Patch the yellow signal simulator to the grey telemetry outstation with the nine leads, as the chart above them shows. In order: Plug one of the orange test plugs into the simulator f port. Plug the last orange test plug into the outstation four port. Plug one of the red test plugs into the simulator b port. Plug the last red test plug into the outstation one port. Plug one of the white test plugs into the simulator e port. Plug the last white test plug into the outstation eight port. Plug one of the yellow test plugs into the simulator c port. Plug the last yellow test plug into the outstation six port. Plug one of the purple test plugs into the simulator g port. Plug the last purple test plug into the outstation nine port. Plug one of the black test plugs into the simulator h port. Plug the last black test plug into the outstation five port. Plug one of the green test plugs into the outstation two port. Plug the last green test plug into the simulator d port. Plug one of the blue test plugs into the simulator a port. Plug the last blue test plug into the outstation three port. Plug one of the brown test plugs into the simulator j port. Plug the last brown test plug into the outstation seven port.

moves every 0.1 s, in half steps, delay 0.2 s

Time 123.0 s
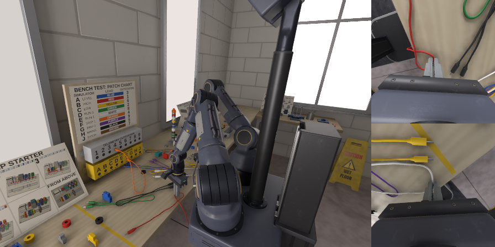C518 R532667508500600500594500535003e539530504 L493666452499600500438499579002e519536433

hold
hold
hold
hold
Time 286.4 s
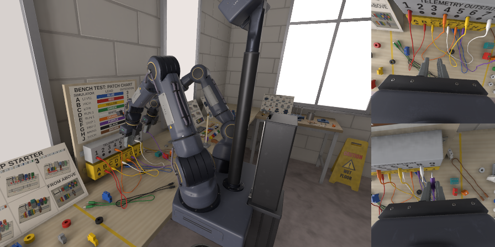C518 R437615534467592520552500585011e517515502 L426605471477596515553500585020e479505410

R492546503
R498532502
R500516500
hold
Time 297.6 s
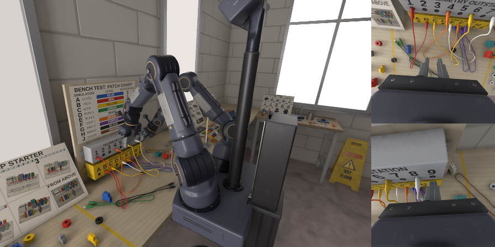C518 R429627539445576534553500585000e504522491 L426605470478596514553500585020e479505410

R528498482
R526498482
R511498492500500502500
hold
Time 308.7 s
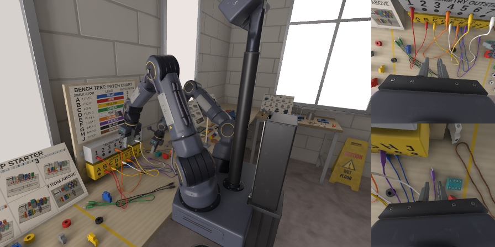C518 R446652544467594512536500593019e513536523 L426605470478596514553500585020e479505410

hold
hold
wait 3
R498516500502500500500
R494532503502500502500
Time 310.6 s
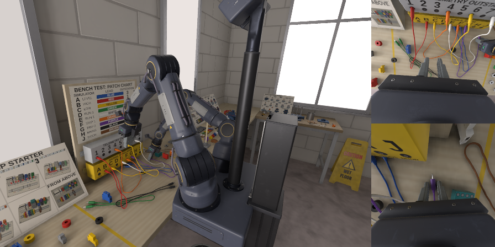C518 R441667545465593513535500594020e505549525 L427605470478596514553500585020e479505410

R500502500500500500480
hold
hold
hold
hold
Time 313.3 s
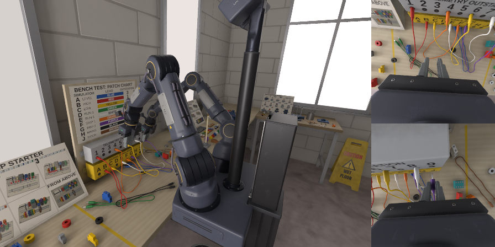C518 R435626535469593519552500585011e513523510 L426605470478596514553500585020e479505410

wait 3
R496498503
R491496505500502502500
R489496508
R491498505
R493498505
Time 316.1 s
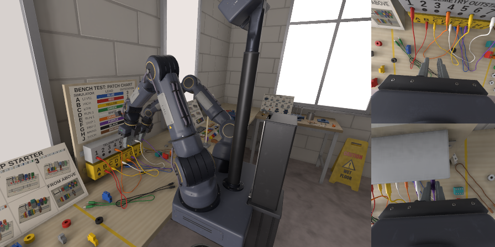C518 R428626540468593520553500585011e510527511 L426605470478596514553500585020e479505410

R501496496500500500509
hold
hold
R504496499 L502500500
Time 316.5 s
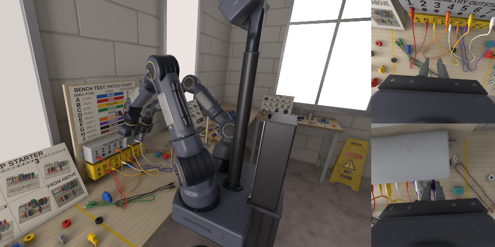C518 R428626539468593520553500585020e510527511 L426605470478596514553500585020e479505410

R511474494 L508504499500508500500
R519450489 L518508500500518500500
R524438483 L526510501500526502500
R528438482 L533514502500532502500
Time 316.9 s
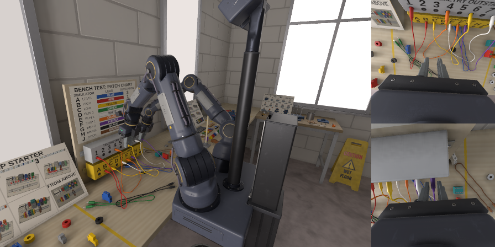C518 R430622539468593520553500585020e513523510 L427606470478596515557500583020e479505409

R524452485 L534514502502536502500
R519468487 L534516502502536500500
R509482493 L534516502500536500500
L534516502500536502500
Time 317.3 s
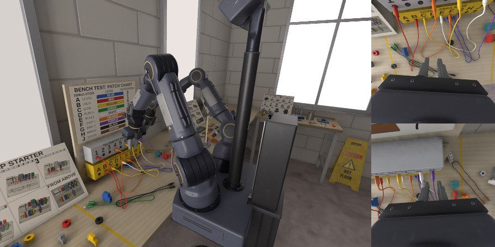C518 R435611535468592520552500585020e520516508 L434609471482596521575500566020e477504406

L536516501502536502500
L534516502502534500500
L536516501502536500500
L536516501502536500500
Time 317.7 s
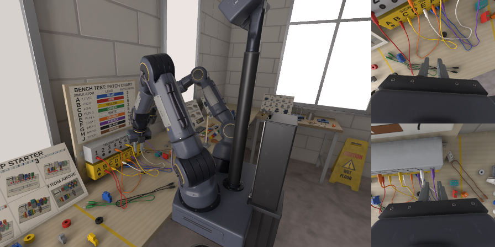C518 R435609535468593520553500585020e521516508 L443614472488596526592500540020e474505403

L536516499502536500500
L534516500502534500500
L536518499502536500500
L536516501502536500500
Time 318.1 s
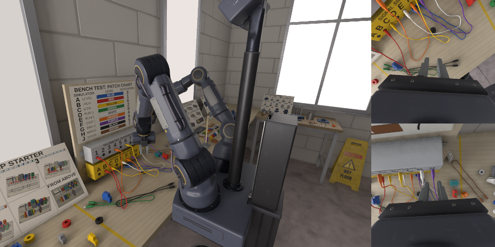C518 R435609535468593520553500585020e521516508 L450618472496595529599500514020e470506401

L536516501500536500500
L536516499500536500500
L536516499502534500500
L536516499502534500500
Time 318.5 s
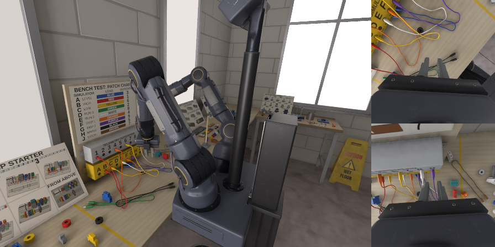C518 R435609535468593520553500585020e521516508 L457621472503595530599500489020e465509401

L536516499502536500500
L536516499502536500500
L536516499502536498500
L536516499502536498500
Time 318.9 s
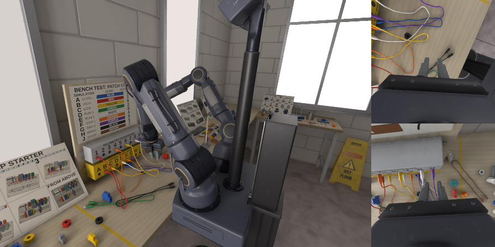C518 R435609535468593520553500585020e521516508 L466626472512595529592500460020e461512402

L536518499502536500500
L536516497502536500500
L534516498500534498500
L534522498500534498500
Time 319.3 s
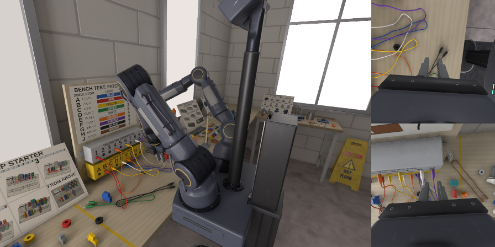C518 R435609535468593520553500585020e521516508 L473629472521594526577500436020e456517404

L532542498502532500500
L530562498502528500500
L520568497500518500500
L510564499500510500500
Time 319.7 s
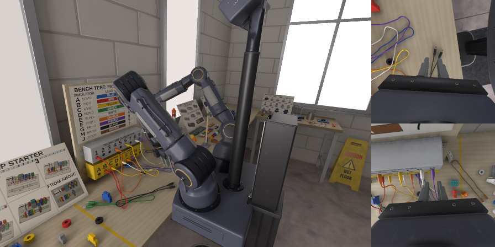C518 R435609535468593520553500585020e521516508 L480639472527594520559500419020e451524411

L504552497
L502534498
R504498497 L500518498
hold
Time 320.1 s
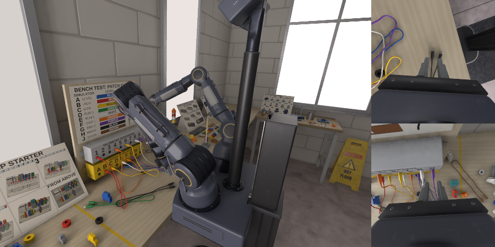C518 R435609535468593520553500585020e521516508 L481650472528594518555500417020e448532418

hold
hold
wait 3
L500508498507500491500
L500518498512498482500
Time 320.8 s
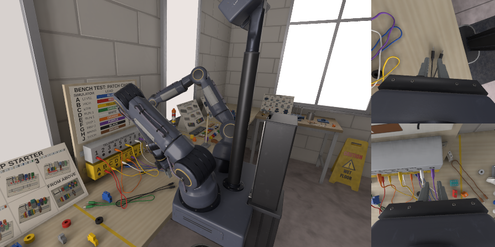C518 R436609535468593520553500585020e521516508 L481651472528594519556500417020e448532419

L497522496515498478500
L498522498517500478500
L499522496517500478500
L500518498515500478500
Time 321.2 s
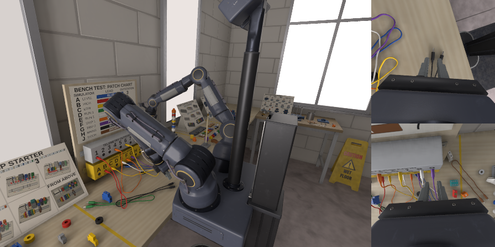C518 R435609535468593520553500585020e521516508 L481655472540588527556500417020e435546408

L498518498514498480500
L500518500512498484500
L508522503508500487500
L513524506507500491500
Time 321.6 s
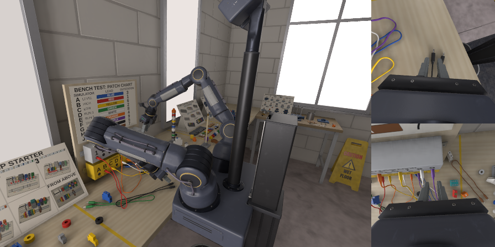C518 R436609535468593520553500585020e521516508 L480660472554576537557500418020e426564396

L515520508
L515516508502500498500
L513514508
L509510505
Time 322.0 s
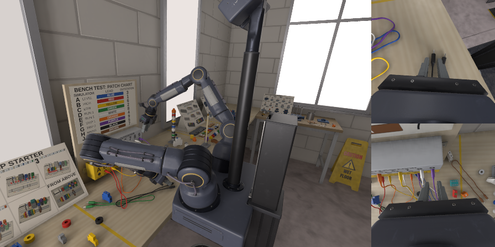C518 R436609535468593520553500585020e521516508 L482664473557572540557500418020e425573395

L506506501
L504502499
hold
hold
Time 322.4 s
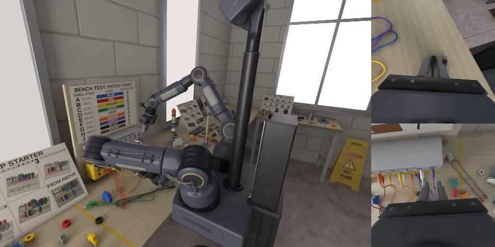C518 R436609535468593520553500585020e521516508 L484666474558571540557500418020e425574397

L502500500500500500479
hold
hold
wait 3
L502486498
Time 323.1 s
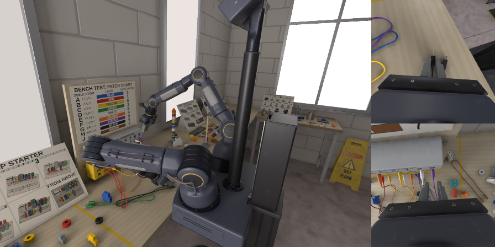C518 R436609535468593520553500585020e521516508 L484666475558571540557500418011e425574397

L502462498
L502432500500498502500
L500410500498494502500
L496400499495490507500
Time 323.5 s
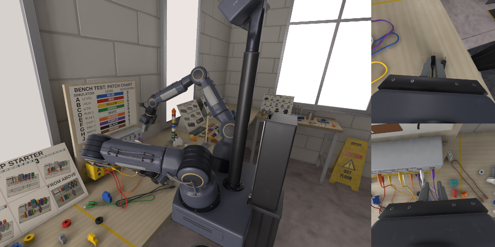C518 R435609535468593520553500585020e521516508 L484661474557572540557500418011e425567395

L494406497491484511500
L491412495488476514500
L491428493484474516500
L489434495482474516500
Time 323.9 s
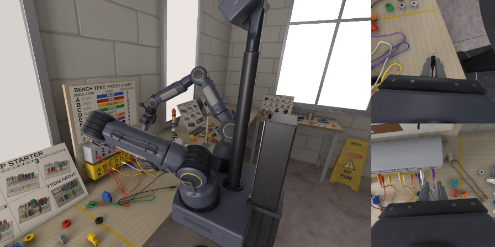C518 R436609535468593520553500585020e521516508 L482640474548577542565500424011e434540394

L487436496482472516500
L489438493482472514500
L489436491481474513500
R505500493502504500500 L489434489479474513500
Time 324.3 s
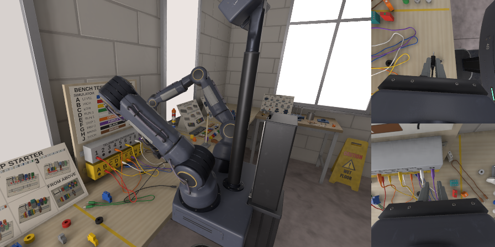C518 R436609535468593520553500585020e521516508 L480625473529587539580500440011e453517396

R514506482502512500500 L489436491479472511500
R522510467500520500500 L491434491479472511500
R531514456498530500500e497484464 L491436489479472509500
R536516451500534500500 L488438485479472507500
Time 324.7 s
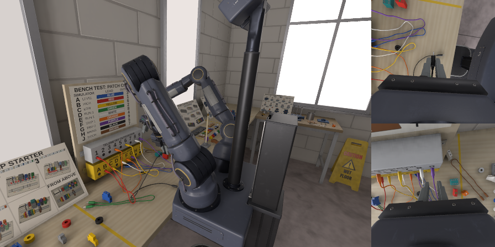C518 R437610533470593523558499582020e520514504 L477611471514595529591500458011e469505393

R536516451500536500500 L482444482481470507500
R536516449500536500500 L473454477488468504500
R537518447500536500500 L460470469496466501500
R537518447500536500500 L451484462504466499500
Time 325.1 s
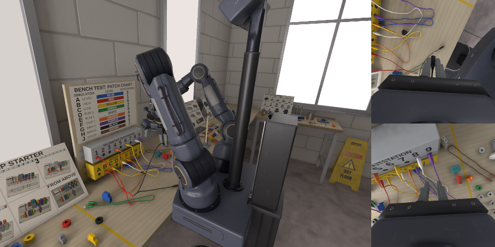C518 R445614522476593529577500564020e519510493 L473598468504598517598500479011e476501389

R536518449498536500500 L446494459508466501500
R538518449498536500500 L444498457510464501500
R538516449498536498500 L444500459510466501500
R538516449500536498500 L444500459510466503500
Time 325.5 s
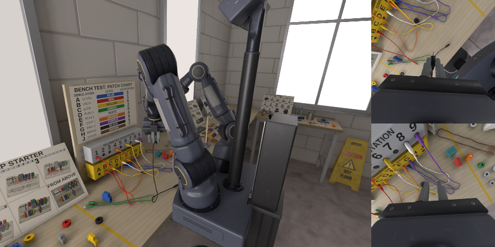C518 R453619510486593534592500538020e517509481 L460595459498598522600500509011e479500379

R538518449500536500500 L444498459511466505500
R538518449498534500500 L444496459511466505500
R538518449498536500500 L442498457511466505500
R538518449498536500500 L442498459509466505500
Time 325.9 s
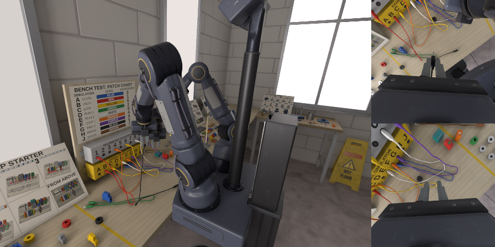C518 R461623498496593536599500512020e515509471 L447595450490595529594500535011e482500371

R538516449500534500500 L444498459509468505500
R538516449500534500500 L451498462509470505500
R539518446498536500500e494506471 L457498467507472505500
R537518447498536500500e495508474 L467498476505480505500
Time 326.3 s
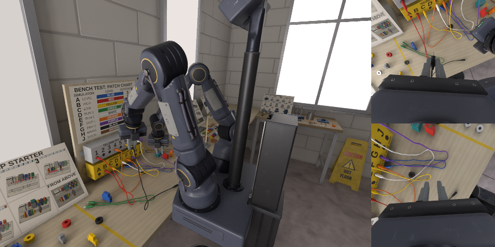C518 R468626488504593536599500488020e514510461 L436595442480593531584499554011e485500367

R537518447498536500500 L476498483503486504500
R537518447498536500500 L486498488503490504500
R537518447498536500500 L497498494500496502500
R536532451498532500500
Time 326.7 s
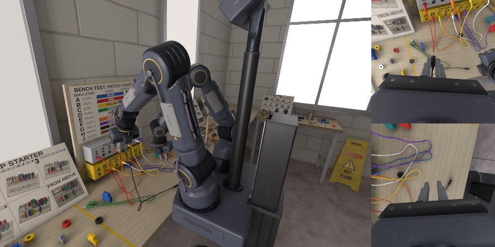C518 R477631475515594532591500458020e513512454 L429595436473591531575500566011e486500366

R533554455500530502500 L502498502
R522566469500522502500
R514570482498512500500
R505558493498504500500
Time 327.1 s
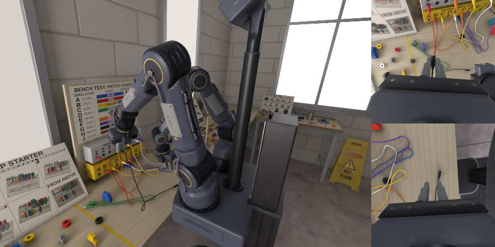C518 R483640466520594529580501440020e508518446 L428595436473591531575500566011e486500366

R504544499
R502524502
R502510502
R502500500
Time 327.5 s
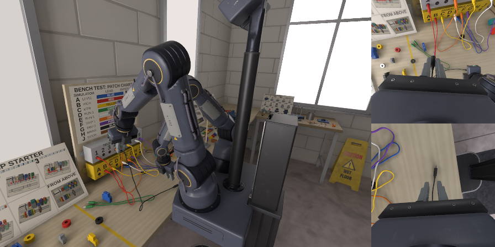C518 R484652464521594527578500437020e502525444 L428595436473591531575500566011e486500366

hold
hold
hold
hold
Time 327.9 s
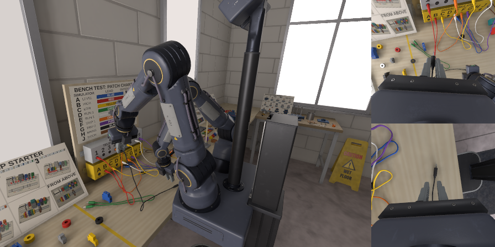C518 R484652464521594527578500438020e502525444 L428595436473591531575500566011e486500366

hold
hold
hold
R502500502 L504498503
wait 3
R511512507502510500500
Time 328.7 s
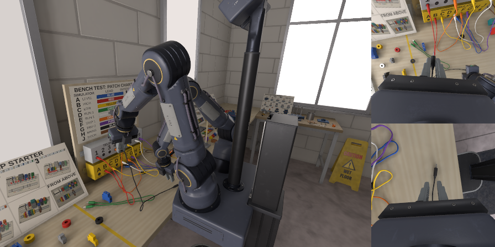C518 R484652464521594527578500438020e502525444 L429595436473591531575500566011e486500366

R518528514502520498500
R522534515502522498500
R520532514502518498500
R518530512502514498500
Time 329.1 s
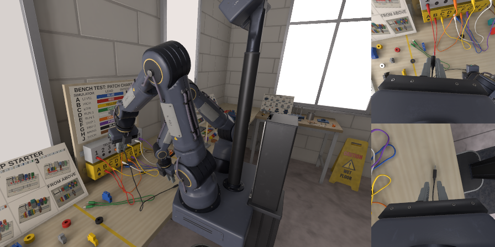C518 R486656466525593526572500430020e498529444 L429595436473591531575500566011e486500366

R515530510500508498500
R511526509500504500500
R511522507
R509518505
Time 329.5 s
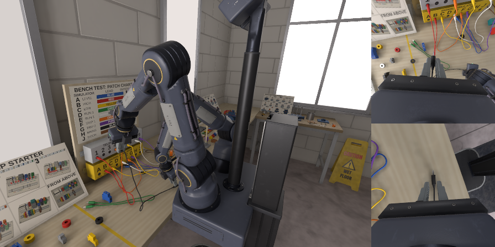C518 R489663469529593524565500424020e493535445 L429595436473591531575500566011e486500366

R507514505
R504508503
hold
hold
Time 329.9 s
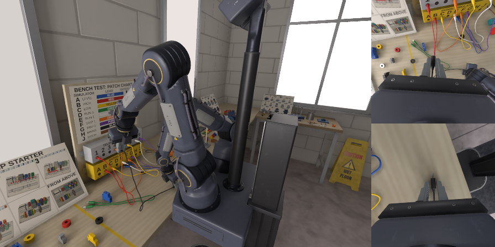C518 R491667470528593524565500424020e492537445 L429595436473591531575500566011e486500366

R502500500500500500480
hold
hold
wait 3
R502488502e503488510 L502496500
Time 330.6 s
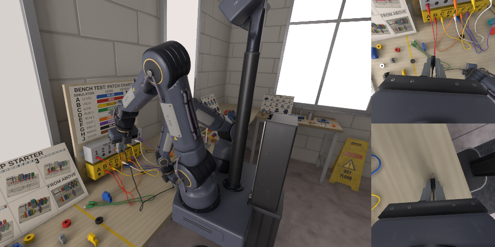C518 R491667470528593524565500424011e492537445 L429595436473591531575500566011e486500366

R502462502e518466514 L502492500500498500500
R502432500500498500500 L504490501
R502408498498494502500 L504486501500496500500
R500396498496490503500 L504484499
